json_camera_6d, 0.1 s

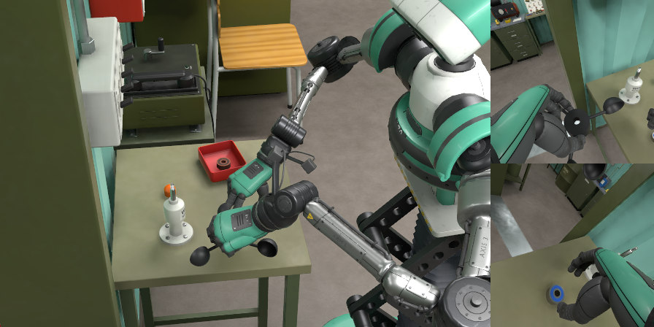R 1 123 1655, -11 82 56, -80 26 -54, 54, tips 15 12 124, 23 81 125, 6 81 125, -10 41 66, -22 39 60. L -26 145 1385, -4 46 89, 99 -9 9, 26, tips 15 -20 124, 15 -75 125, 6 -46 63, -10 -43 56, -22 -42 51. Base. Camera 1176, 0 -79 -62
{"right": {"position": [0.001, 0.123, 1.655], "rotation": [0.590, 0.510, -0.626, -0.800, 0.262, -0.540], "gripper": 0.054, "thumb": [0.015, 0.012, 0.124], "index": [0.023, 0.081, 0.125], "middle": [0.006, 0.081, 0.125], "ring": [-0.010, 0.041, 0.066], "little": [-0.022, 0.039, 0.060]}, "left": {"position": [-0.026, 0.145, 1.385], "rotation": [-0.120, -0.885, 0.451, 0.992, -0.089, 0.089], "gripper": 0.026, "thumb": [0.015, -0.020, 0.124], "index": [0.015, -0.075, 0.125], "middle": [0.006, -0.046, 0.063], "ring": [-0.010, -0.043, 0.056], "little": [-0.022, -0.042, 0.051]}, "base": [0.000, 0.000, 0.000]}

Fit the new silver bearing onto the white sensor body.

{"right": {"position": [0.002, 0.130, 1.661], "rotation": [0.591, 0.509, -0.626, -0.803, 0.294, -0.518], "gripper": 0.050, "thumb": [0.015, 0.017, 0.124], "index": [0.023, 0.079, 0.125], "middle": [0.006, 0.080, 0.125], "ring": [-0.010, 0.040, 0.065], "little": [-0.021, 0.039, 0.060]}, "left": {"position": [-0.026, 0.145, 1.385], "rotation": [-0.120, -0.885, 0.450, 0.992, -0.090, 0.089], "gripper": 0.010, "thumb": [0.016, -0.035, 0.121], "index": [0.016, -0.059, 0.123], "middle": [0.006, -0.046, 0.063], "ring": [-0.010, -0.043, 0.056], "little": [-0.022, -0.043, 0.050]}, "base": [0.000, 0.000, 0.000]}
